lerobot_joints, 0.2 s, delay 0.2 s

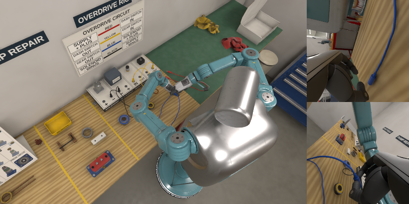R joints 91 36 -94 124 71 -34 5, 370 37 190, 16 27 -95, 2 96 28, 2, tips 18 34 106, 19 58 108, 7 45 63. L joints 68 14 -78 66 113 -71 -131, 456 -44 41, 21 -53 -82, 93 37 0, 13, tips 17 -27 106, 17 -67 108, 7 -44 74. Torso joints 339. Base. Camera -50 478 1141, 39 -28 -88, -46 -88 8
{"right_j1.pos": 91.4, "right_j2.pos": 35.9, "right_j3.pos": -93.5, "right_j4.pos": 124.3, "right_j5.pos": 71.0, "right_j6.pos": -34.2, "right_j7.pos": 4.7, "right_grip.pos": 2, "right_thumb_x.pos": 17.5, "right_thumb_y.pos": 34.4, "right_thumb_z.pos": 106.1, "right_index_x.pos": 18.6, "right_index_y.pos": 58.2, "right_index_z.pos": 107.7, "right_middle_x.pos": 6.6, "right_middle_y.pos": 44.7, "right_middle_z.pos": 62.9, "left_j1.pos": 68.2, "left_j2.pos": 13.7, "left_j3.pos": -78.4, "left_j4.pos": 66.1, "left_j5.pos": 112.6, "left_j6.pos": -70.6, "left_j7.pos": -131.0, "left_grip.pos": 13, "left_thumb_x.pos": 17.0, "left_thumb_y.pos": -27.2, "left_thumb_z.pos": 106.1, "left_index_x.pos": 17.3, "left_index_y.pos": -66.6, "left_index_z.pos": 107.9, "left_middle_x.pos": 6.7, "left_middle_y.pos": -43.7, "left_middle_z.pos": 73.8, "t1.pos": 339.3, "forward.pos": 0.0, "left.pos": 0.0, "turn_left.pos": 0.0}

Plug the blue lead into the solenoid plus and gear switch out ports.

{"right_j1.pos": 91.4, "right_j2.pos": 35.9, "right_j3.pos": -93.5, "right_j4.pos": 124.4, "right_j5.pos": 71.0, "right_j6.pos": -34.3, "right_j7.pos": 4.7, "right_grip.pos": 0, "right_thumb_x.pos": 17.7, "right_thumb_y.pos": 38.5, "right_thumb_z.pos": 104.1, "right_index_x.pos": 19.3, "right_index_y.pos": 54.2, "right_index_z.pos": 105.6, "right_middle_x.pos": 6.6, "right_middle_y.pos": 44.5, "right_middle_z.pos": 63.1, "left_j1.pos": 66.1, "left_j2.pos": 8.5, "left_j3.pos": -78.8, "left_j4.pos": 55.2, "left_j5.pos": 112.6, "left_j6.pos": -73.4, "left_j7.pos": -140.3, "left_grip.pos": 14, "left_thumb_x.pos": 17.6, "left_thumb_y.pos": -27.0, "left_thumb_z.pos": 105.9, "left_index_x.pos": 18.1, "left_index_y.pos": -66.6, "left_index_z.pos": 107.1, "left_middle_x.pos": 6.7, "left_middle_y.pos": -43.7, "left_middle_z.pos": 73.9, "t1.pos": 339.1, "forward.pos": 0.0, "left.pos": 0.1, "turn_left.pos": 0.0}
